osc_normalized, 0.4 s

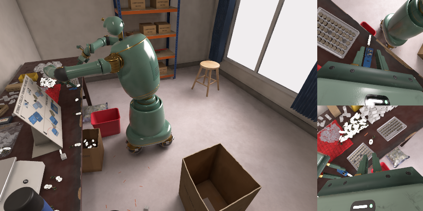R 603 32 866, 70 9 -71, 12 -99 0, 14. L 567 203 756, -28 -50 -82, -88 48 1, 33. Base. Camera -431 1236 1450, 20 -78 -59, -97 -24 0

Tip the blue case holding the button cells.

[0.000, 0.000, 0.000, 0.000, 0.000, 0.000, 0.75, -0.002, -0.004, -0.085, -0.009, 0.005, -0.001, 0.71, 0.000, 0.000, 0.000]
